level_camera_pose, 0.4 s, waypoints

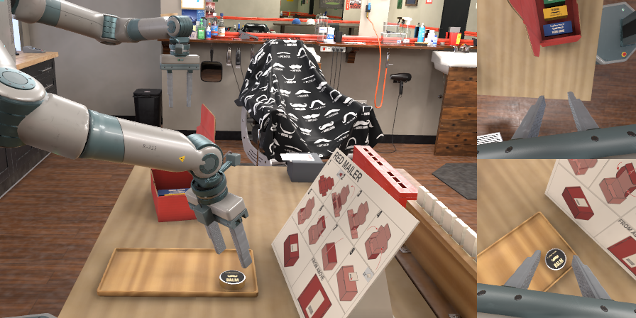R 5 514 927, 26 93 26, 70 0 -71, 69. L -193 337 1649, 0 100 0, -97 0 -25, 50. Base. Camera 594, 1 31 95, 100 -3 0
R501629482526593526570500429069 L452584662500600500403500475050 B500500500

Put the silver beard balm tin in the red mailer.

R501641481518593532586500450069
